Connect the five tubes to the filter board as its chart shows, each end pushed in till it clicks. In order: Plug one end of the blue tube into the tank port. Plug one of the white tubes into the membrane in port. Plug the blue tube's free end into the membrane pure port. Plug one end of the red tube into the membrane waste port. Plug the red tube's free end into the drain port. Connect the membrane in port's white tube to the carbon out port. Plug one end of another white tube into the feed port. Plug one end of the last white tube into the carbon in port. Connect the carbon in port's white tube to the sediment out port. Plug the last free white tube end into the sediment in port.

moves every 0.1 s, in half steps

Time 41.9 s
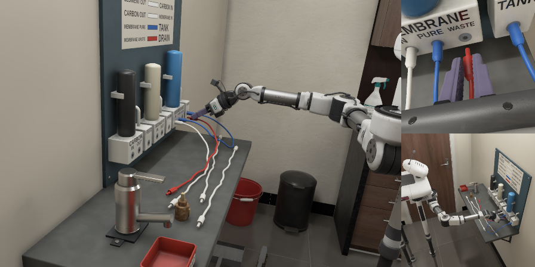C518 R499592578420556521525500597013e628560528

R473500506
R471502505
R479502506
R484500503
R484498503
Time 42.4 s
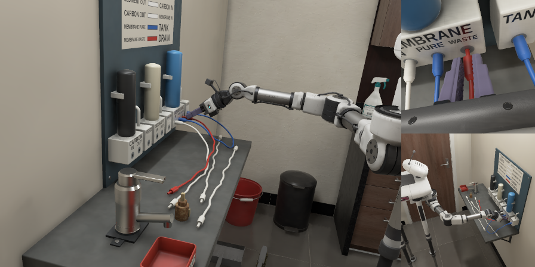C518 R493592579420556521525500597013e622561529

R482500503
R479500502502498501500
R474500502501498503500
R474502502
R470502501501500504500
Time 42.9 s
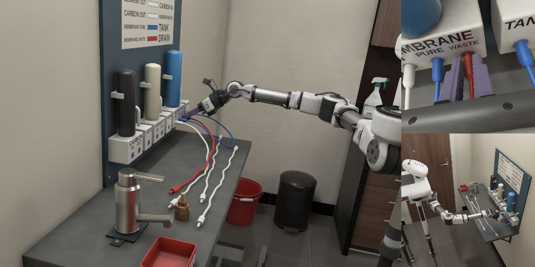C518 R491592580421558520525500597013e619561529

R466502502
R466502502
R464502501
hold
R473502500
